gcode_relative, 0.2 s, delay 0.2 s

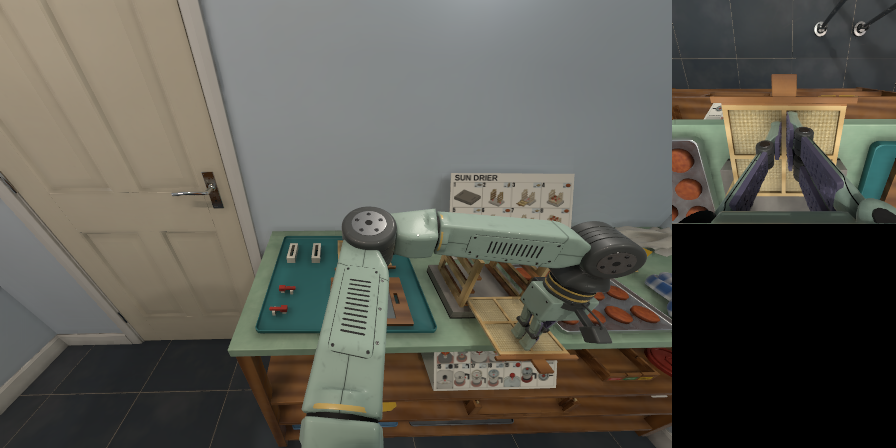R 511 -424 69, 0 0 -100, 1 100 0, 5. Base. Camera 245 -2 542, 84 -2 -55, -2 -100 0

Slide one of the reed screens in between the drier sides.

G91 G1 X37.2 Y0.4 Z-0.1 A0.0 B0.2 C0.0 S0.4
